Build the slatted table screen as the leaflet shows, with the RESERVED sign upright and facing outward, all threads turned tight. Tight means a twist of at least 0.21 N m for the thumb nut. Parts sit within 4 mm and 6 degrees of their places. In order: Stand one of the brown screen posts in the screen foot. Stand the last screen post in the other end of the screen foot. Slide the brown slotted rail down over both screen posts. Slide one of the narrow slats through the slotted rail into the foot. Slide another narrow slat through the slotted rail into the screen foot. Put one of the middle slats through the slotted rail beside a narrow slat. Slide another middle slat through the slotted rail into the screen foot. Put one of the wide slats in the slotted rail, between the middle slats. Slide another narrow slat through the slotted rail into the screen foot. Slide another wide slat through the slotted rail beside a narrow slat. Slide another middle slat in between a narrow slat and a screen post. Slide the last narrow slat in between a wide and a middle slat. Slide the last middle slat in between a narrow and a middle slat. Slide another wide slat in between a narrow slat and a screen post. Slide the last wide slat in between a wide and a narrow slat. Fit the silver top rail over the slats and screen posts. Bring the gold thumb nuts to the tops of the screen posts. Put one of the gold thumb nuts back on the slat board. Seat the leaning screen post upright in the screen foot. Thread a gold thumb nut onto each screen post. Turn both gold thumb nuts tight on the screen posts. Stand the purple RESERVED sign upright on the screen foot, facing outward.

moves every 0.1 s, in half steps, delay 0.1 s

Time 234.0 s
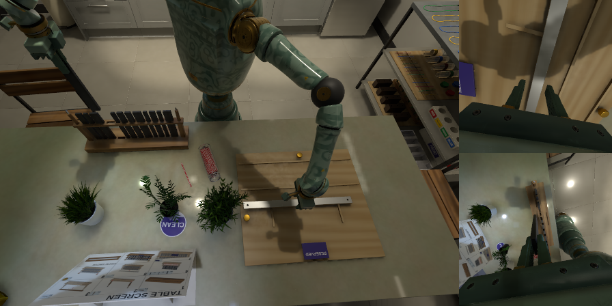C562 R365639397500600500493500600009e372594469 L567738321500600500493500600041e568631372

R501568483 L495540509
R504590480 L495552509500498500500
R504592493 L495552509
R501576511 L498542506
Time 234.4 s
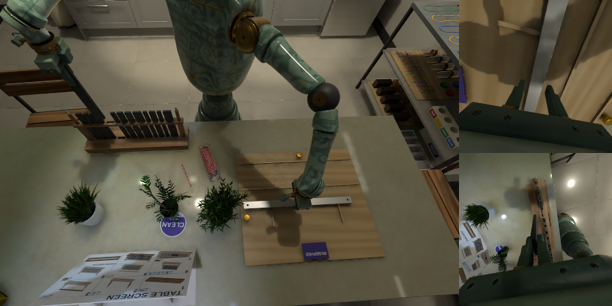C562 R365652394500600500493500600009e371602466 L566745322500600500492500600041e566637371

R499546520 L499528504
R499520520500500500500 L500514503
R501506511 L502506501
hold
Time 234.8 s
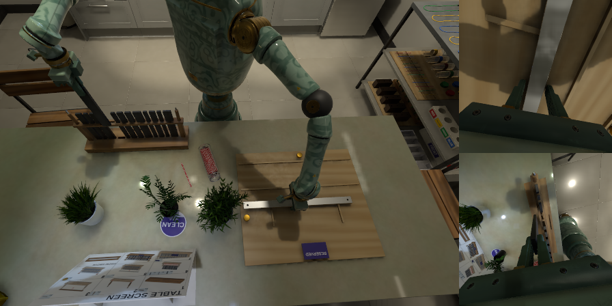C562 R365663397500600500493500600009e366607470 L566752323500600500492500600041e564642371

hold
L500498500500500500460
hold
hold
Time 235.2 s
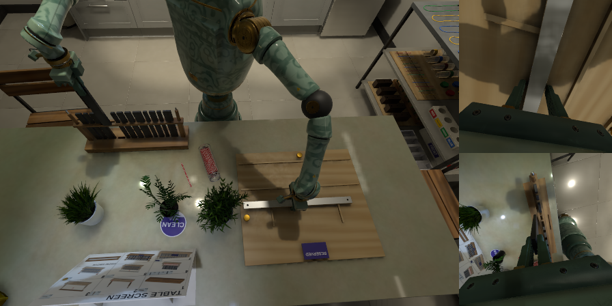C562 R365664397500600500493500600009e366608470 L566752323500600500492500600039e564643371

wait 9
R497498503
hold
hold
hold
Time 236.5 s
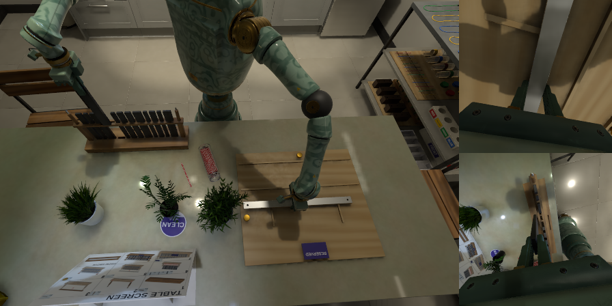C562 R365664397500600500493500600009e366607470 L566752323500600500492500600030e564643371

R500500506e500490503 L498490499
R501502511e495492512 L498480499
R500502521 L500460500
R498504530502500501500 L500446503
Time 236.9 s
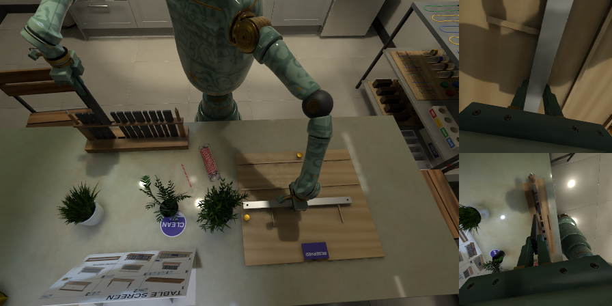C562 R365664398500600500493500600009e365606471 L565751323499600500492500600030e565641371

R498504530 L502442501
R500506521 L502456501
R501510511500500500500 L501474498
R500514506 L498488499
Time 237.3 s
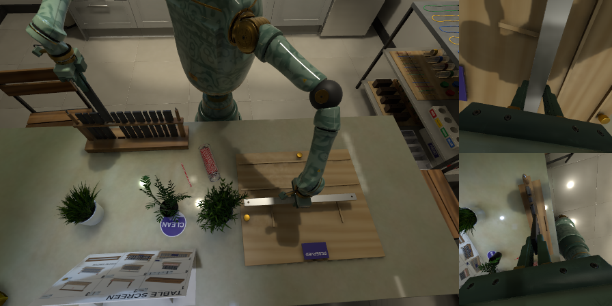C562 R365665403499600500493500600009e363606476 L566741323500600500492500600030e568632372

R500516503 L500494500
R499516502
R499514502
R499516502
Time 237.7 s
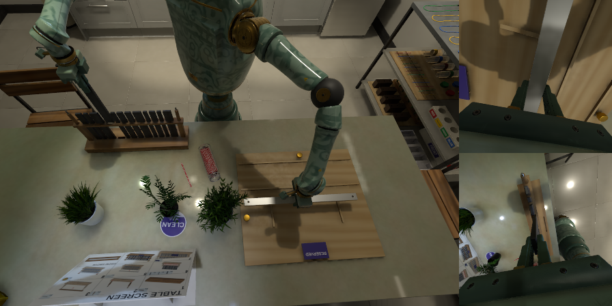C562 R365668404499600500493500600009e362607476 L566740323499600500492500600030e568631372

hold
hold
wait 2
L497494500
hold
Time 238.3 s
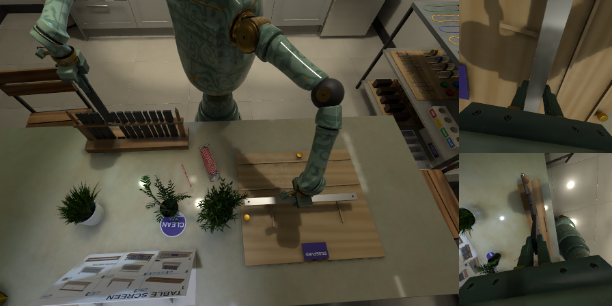C562 R365668404499600500493500600009e362608476 L566740323499600500492500600030e568631372

hold
R499516502
hold
hold
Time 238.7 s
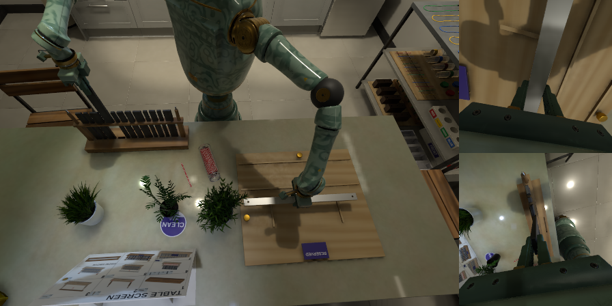C562 R365670404499600500493500600009e362609476 L565740323499600500492500600030e568631372

hold
R499508502 L500496500
R499520502
R500540500
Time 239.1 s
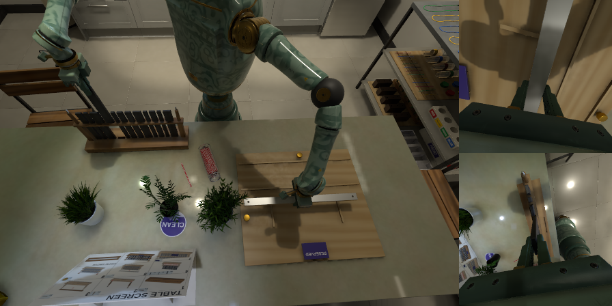C562 R365671404499600500493500600009e362609476 L565740323499600500492500600030e568631372

R500556500
R502568501
R499570502
R499570502
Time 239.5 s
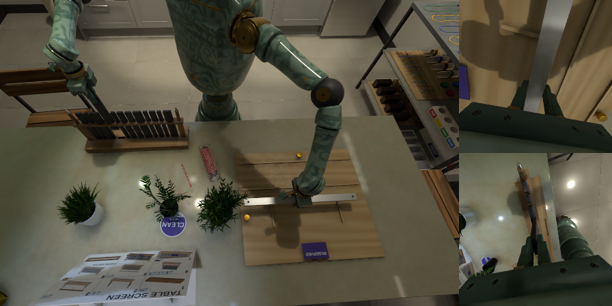C562 R365684404499600500493500600009e361616475 L565740323499600500492500600030e568631372

R500564503e501528496
R502554501e502524494
R499540502
R499530502
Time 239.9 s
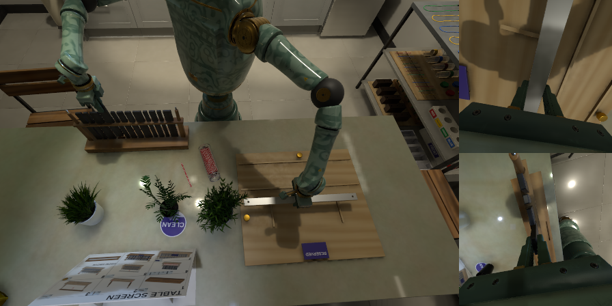C562 R365697404499600500493500600009e361623474 L565740323499600500492500600030e568631372

R499522502
R500516503
R500510503500500503500
hold
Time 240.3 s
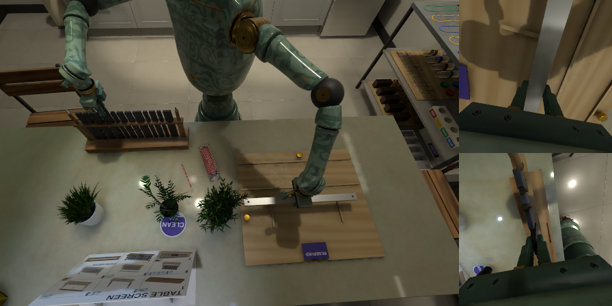C562 R365701404499600500493500600009e361626474 L565740323499600500492500600030e568631372

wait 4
R497498503
hold
hold
hold
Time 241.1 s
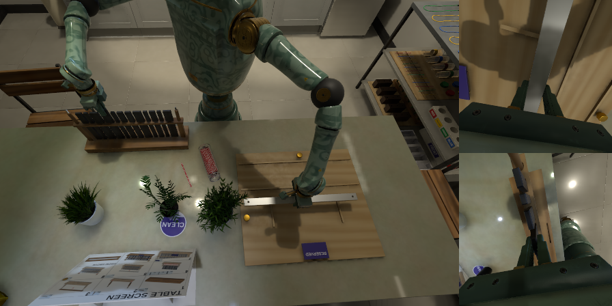C562 R365701404499600500493500600009e361627474 L565740323499600500492500600030e568631372

R497504503 L500486516
R497508503 L498474533
R497516503 L496454560
R497522503500500500519 L491438582
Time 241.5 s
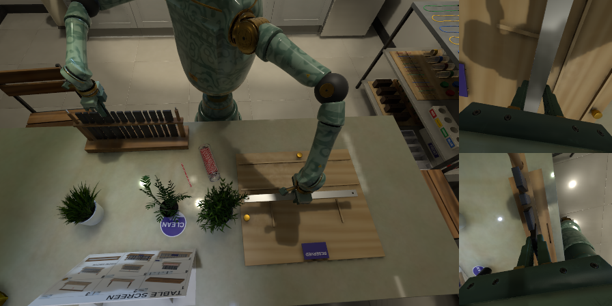C562 R365703404499600500493500600009e361627474 L565737327499600500492500600030e569627373

R497520503 L485432592
R500512503 L472434589
R502498501 L443446570
R501486498 L413458550
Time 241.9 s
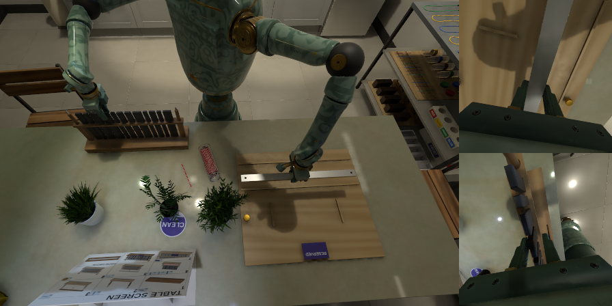C562 R365706404499600500493500600028e361630474 L561724345500600500492500600030e571607378

R498462499 L389468535e485478493
R494438500 L375472527499502502500
R476424498499500504500 L370474524
R450422491499500507532 L370476524
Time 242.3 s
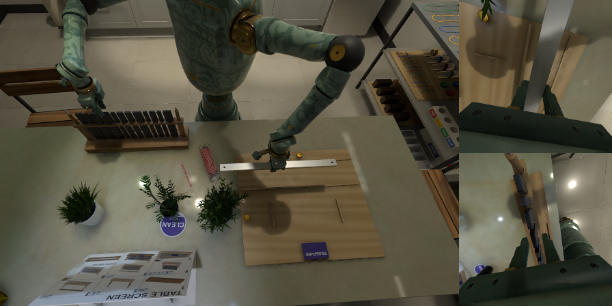C562 R364697404498600500493500600028e361625474 L537717353501600500492500600030e568600377

R419430481499500510500 L370476524500500503500
R400444476501500511500 L370476524
R407456479501500511500 L368476522
R432470487499500510500 L371478522
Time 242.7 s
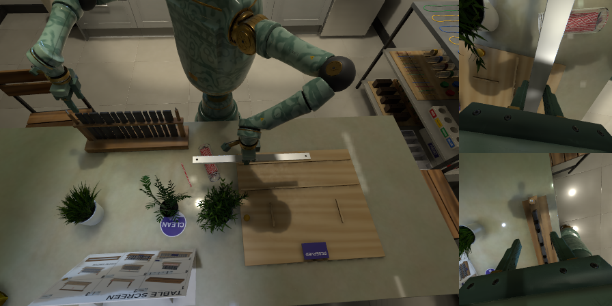C562 R346683399491600500493500600060e363620472 L510712358502600500492500600030e567612372

R464484493 L374476522497498503500e459680486
R486494498 L373474521
L370474521
L368476522
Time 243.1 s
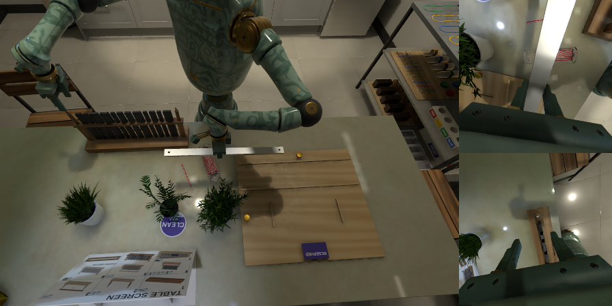C562 R340680398488599500493500600060e365619468 L483707363501600500491500600030e558648368

L370474524
L372474525
L374474525
L373472523
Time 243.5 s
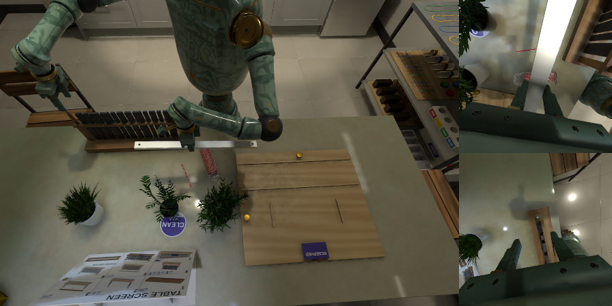C562 R339680398488599500493500600060e365619468 L455702368502600500492500600030e529661362

L373472523e372502502
L373474523e373500513
L374474525500500503500
L374474522
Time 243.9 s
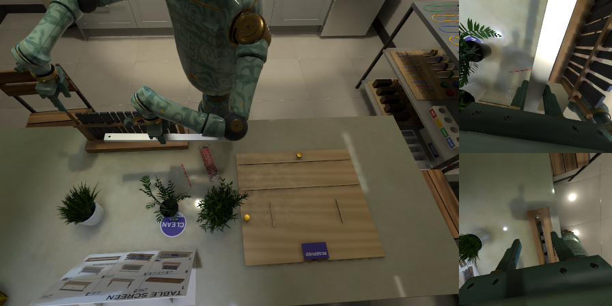C562 R339680398488599500493500600060e365620468 L428697373502600500493500600030e500661362

L373472523
L374474525
L377474524e388476570
L382476528e395470581
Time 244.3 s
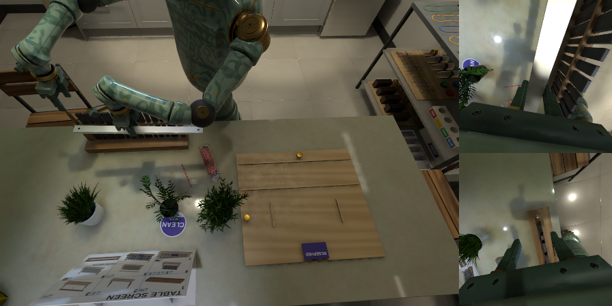C562 R339680398488599500493500600060e365620468 L404692377501600500493500600030e473655370

R502498501 L403484549
L429494568
L461500571
L484504562
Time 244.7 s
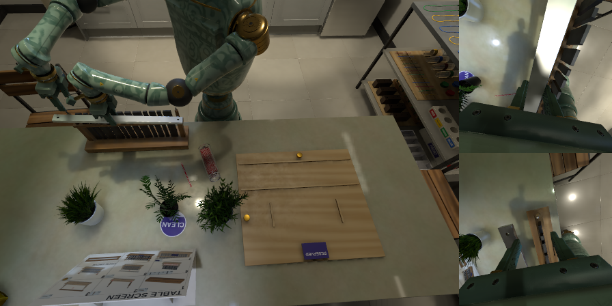C562 R339680398488599499493500600060e365620468 L382689390501600500492500600030e454649386

L499504538
L501500514
L500498503
L502498501
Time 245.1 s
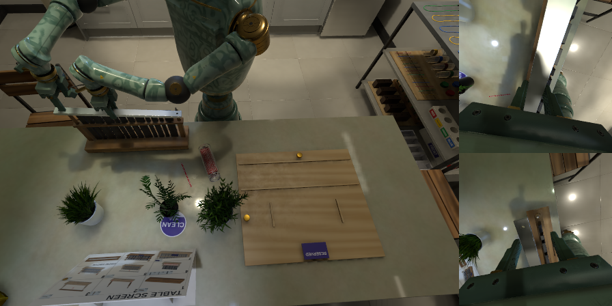C562 R339680398488599500493500600060e365620468 L381690396500600500492500600030e452649390

hold
hold
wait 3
R504498501 L503498503
L506498502
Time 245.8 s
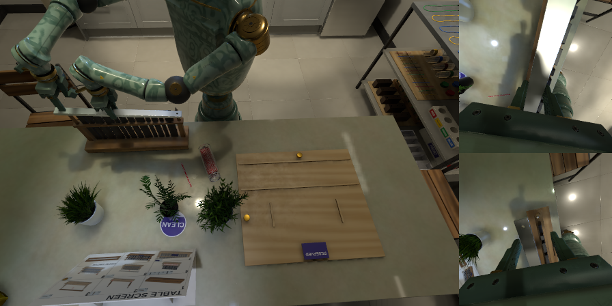C562 R339680398488599499493500600060e365620468 L381690396500600500492500600030e452650390

hold
L502496501
hold
hold
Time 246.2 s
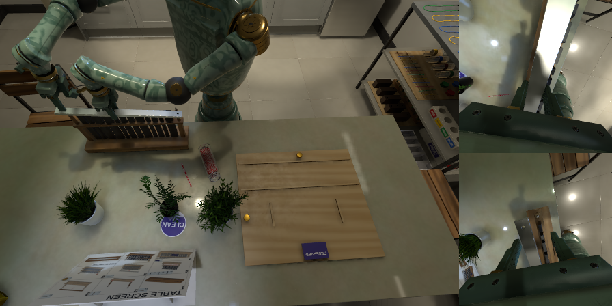C562 R340680398488599499493500600060e365620469 L381691396500600500492500600030e452650390

L499496507
L497498513500502500500
L493500523
L491502532
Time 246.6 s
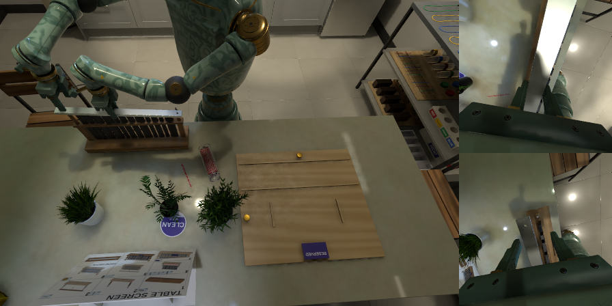C562 R340680398488599500493500600060e365620469 L381691398500600500493500600030e452650391

L491502532500502500500
L492502528
L494500519
hold
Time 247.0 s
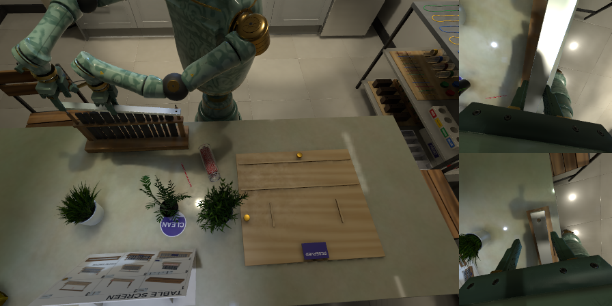C562 R340680398488599500493500600060e365620468 L379692403501600500497500600030e450650394

hold
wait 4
L499496504502492501500
L499496507502490501500
L499496510
